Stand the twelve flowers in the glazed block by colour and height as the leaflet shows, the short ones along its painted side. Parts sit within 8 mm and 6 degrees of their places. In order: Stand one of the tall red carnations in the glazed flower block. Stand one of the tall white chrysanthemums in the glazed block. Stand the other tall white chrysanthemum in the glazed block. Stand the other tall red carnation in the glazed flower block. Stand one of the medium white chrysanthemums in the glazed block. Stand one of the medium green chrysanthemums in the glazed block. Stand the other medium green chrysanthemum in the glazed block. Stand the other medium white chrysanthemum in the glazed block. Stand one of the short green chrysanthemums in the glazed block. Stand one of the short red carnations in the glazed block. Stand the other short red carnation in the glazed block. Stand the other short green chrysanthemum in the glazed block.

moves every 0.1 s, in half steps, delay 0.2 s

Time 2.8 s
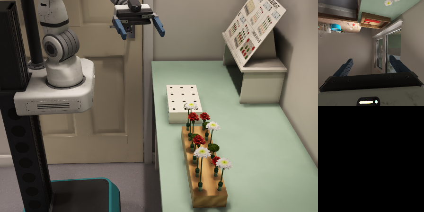C532 R494602513534528410592507537110e401548610

hold
B496500500
B486500500
B475500500
B469500500
B471500500
B479500500
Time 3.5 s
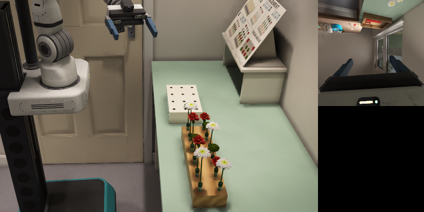C532 R486602513534528410593507537110e395548609

B489500500
hold
hold
hold
hold
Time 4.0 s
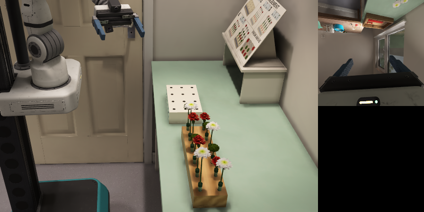C532 R479602512534528410592507537110e386548608

hold
hold
R502502499
R504508500504500495500
R513518499510500489500
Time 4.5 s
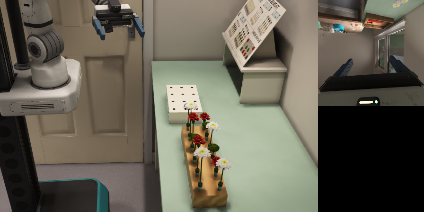C532 R478602512534528410592507537110e386548608

R522530498519500484500
R530542496525500479500
R537554496532502472500
R541564499539504468500
R545574501546506464500
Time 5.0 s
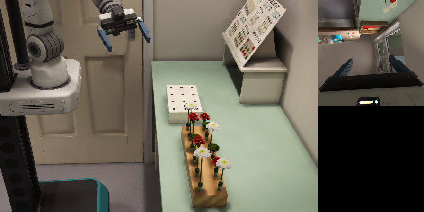C532 R484610511538536415592488537110e390547606

R549582504553510460500
R552586509559514458500
R551590512563518458500
R549592515568522458500
R546592519572526457500
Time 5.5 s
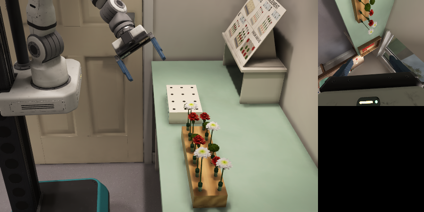C532 R497632513548557434581443510110e403548597

R543588521574530461500
R539584523575532465500
R536578525574534468500
R533572525573534473500
R529564525570532477500
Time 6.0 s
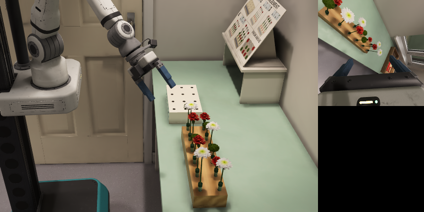C532 R509656518559573464549433445110e418552584

R523554523565532480500
R519544521561530485500
R516538519553524487500
R513530513543520491500
R511522510535518493500
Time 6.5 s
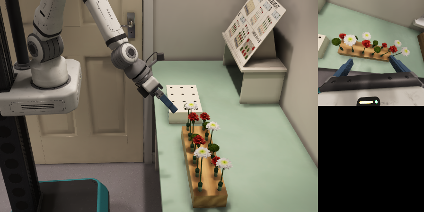C532 R516671524566575492516475404110e430559572

R507516508527512495500
R503510505517508497500
hold
hold
hold
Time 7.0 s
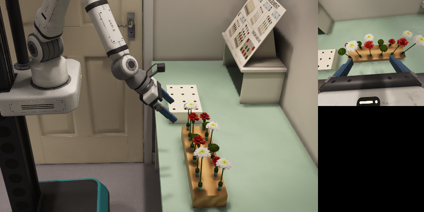C532 R518676527569572502503500400110e434563566

hold
R505512501500500500460
R514528504501500497460
R526546505501498497460
R535556507500498496460
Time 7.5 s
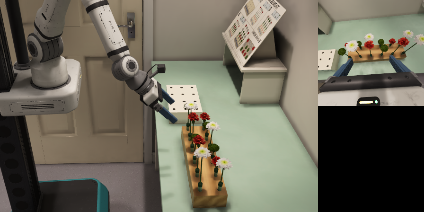C532 R519678527570572502503500400110e435563566

R535548507500500496460
R528536504499500498460
R520522502500500500460
R515512503500500500460
R508504502499500498461
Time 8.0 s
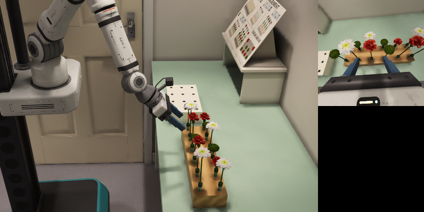C532 R527690528571570502504500400068e445572561

hold
R499500498
hold
hold
hold
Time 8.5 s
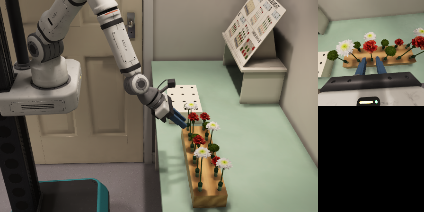C532 R529691528572569502504500400024e447573560

R512512500501502502500
R526526501
R538536501
R538538501
R531530501
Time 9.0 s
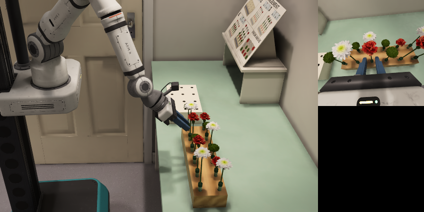C532 R533695528571570502503500400024e449576559

R521520499
R510508501
hold
hold
hold
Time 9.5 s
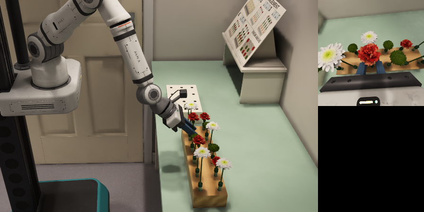C532 R539701529571570502503500400024e456582558

R500500500502500499476
hold
hold
hold
hold
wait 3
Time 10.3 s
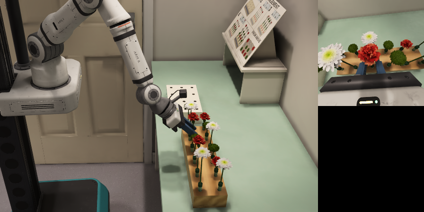C532 R539701529572570502503501400024e456582557

hold
hold
hold
hold
R502484499499500503500
R504468500499500505500
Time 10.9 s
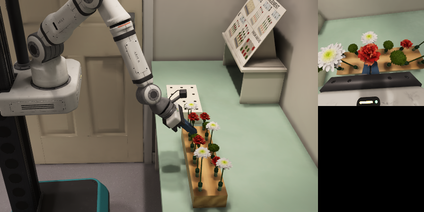C532 R539701529572570502503501400002e456582557

R503448501
R498438501
R487428505
R473426514
R450438534501502502500
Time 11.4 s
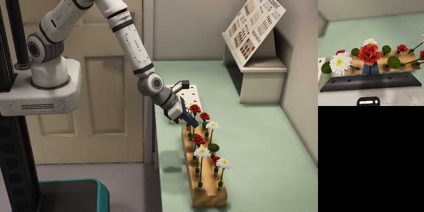C532 R539691529570571502503500400002e452576561

R436458556
R445478579501500502500
R462492597
R483498605499498503500
R497500609499496503500
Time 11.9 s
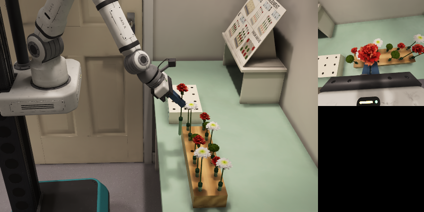C532 R527677540570572501501500400002e438562573

R507502610500496500500
R512502607502496499500
R515502607502494499500
R515504607500494500500
R517502608500494500500
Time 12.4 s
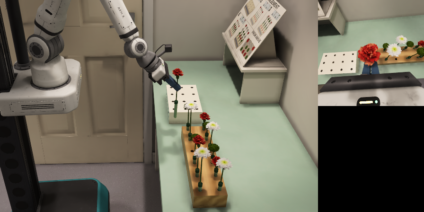C532 R526677569569573503504500400002e436558587

R517502608
R516502606501494502500
R516504606501494502500
R517504608500494500500
R520502609500494500500
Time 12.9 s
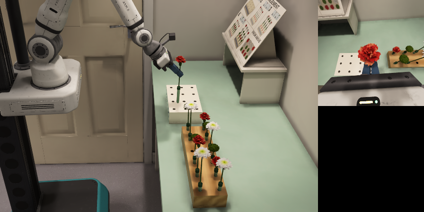C532 R530677599568573506509500400002e439557599

R519502607501494502500
R521504606503494501500
R523506602501494502500
R525508594499494503500
R522508573501494502500
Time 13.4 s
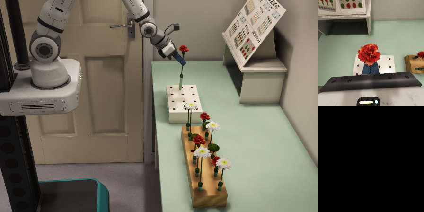C532 R536679628567574510514500401002e443560612

R519508552501496502500
R517504532501498502500
R511504519501498502500
R505502509
R501500502
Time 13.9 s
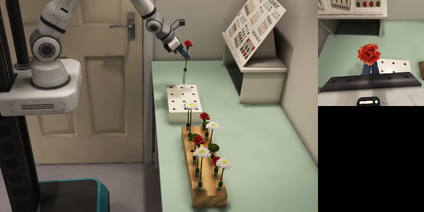C532 R542681646565575512518500402002e448564620

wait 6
R499498498
hold
hold
hold
R515506503498500497500
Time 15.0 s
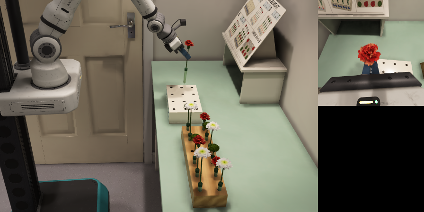C532 R542681647565575513518501402002e449565621

R531514505499500494500
R535520505500500493500
R532520502500500493500
R517518501
R507518500
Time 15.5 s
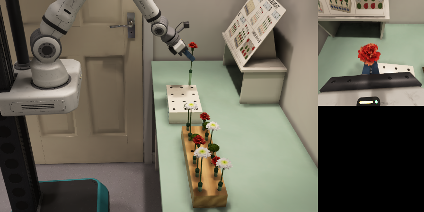C532 R548685647567573512519500402002e453568622

R500520500
R499526498
R500542500
R499554498
R499548498
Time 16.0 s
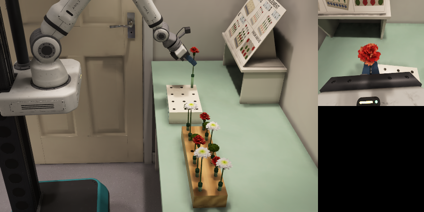C532 R550691648568572513518500402002e458572623

R500534500
R500518500
hold
hold
R499500498499500503522
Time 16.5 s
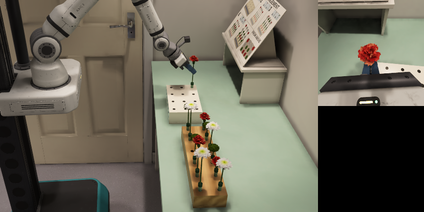C532 R550700648568572512518499402002e464579625

hold
hold
hold
hold
hold
hold
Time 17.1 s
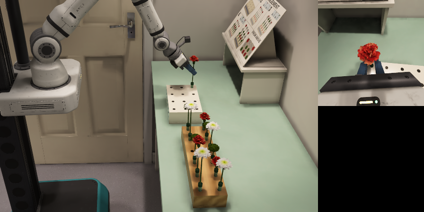C532 R550701647568573512518499402024e464579625

hold
R490486499
R476474495
R456460489
R443454478
R440462450500504500500
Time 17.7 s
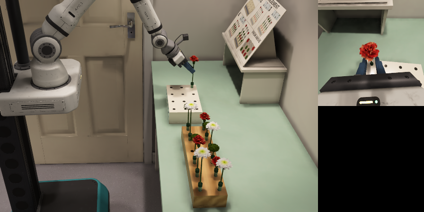C532 R546697647568573512518499402024e462576625

R444478421500508500500
R457490404501510497500
R469496397501510497500
R478498392500512500500
R482500390500512500500
